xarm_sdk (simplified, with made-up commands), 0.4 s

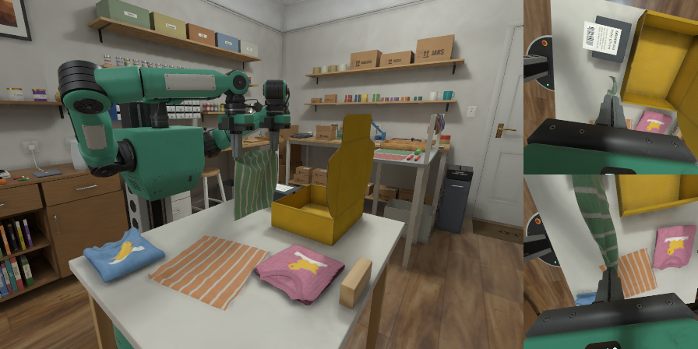R 554 -34 273, 1 0 -100, 100 1 1, 2. L 553 169 269, -1 0 -100, 100 0 -1, 2. Base. Camera 1094 -590 401, -60 76 -25, 78 62 0
right.set_servo_cartesian([553.7, -34.2, 273.3, 179.3, -0.1, 90.3])
right.set_gripper_position(13)
left.set_servo_cartesian([552.6, 169.0, 268.8, -179.6, 0.3, 90.1])
left.set_gripper_position(15)
base.move(0.0, 0.0, 0.0)

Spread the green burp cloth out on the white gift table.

right.set_servo_cartesian([553.8, -34.1, 273.2, 179.3, -0.1, 90.3])
right.set_gripper_position(7)
left.set_gripper_position(4)
base.move(-0.1, 0.1, 0.0)
